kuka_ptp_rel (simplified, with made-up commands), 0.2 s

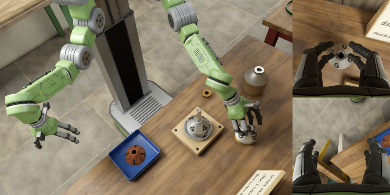R joints 59 -13 74 54 116 153 3, 299 -556 158, 0 0 -100, 59 81 0, 126, tips 18 -74 147, 18 74 147, -18 74 147, -18 -74 147. L joints -21 38 23 23 137 61 -61, 767 31 84, 62 15 -77, 24 -97 1, 38, tips 19 27 147, 18 -27 147, -18 -27 147, -18 27 147. Torso joints 765. Base. Camera 889 -472 943, -50 29 -81, 66 74 -14

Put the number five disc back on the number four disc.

L: PTP_REL {A1 -0.14, A2 -0.58, A3 0.01, A4 0.46, A5 -0.70, A6 -0.52, A7 0.72}
L: GRIP(21.5)
L: SET_thumb({thumb_x 0.0, thumb_y -8.7, thumb_z 0.0})
L: SET_index({index_x 0.0, index_y 9.0, index_z 0.0})
L: SET_middle({middle_x 0.0, middle_y 9.5, middle_z 0.3})
L: SET_ring({ring_x 0.0, ring_y -9.4, ring_z 0.3})
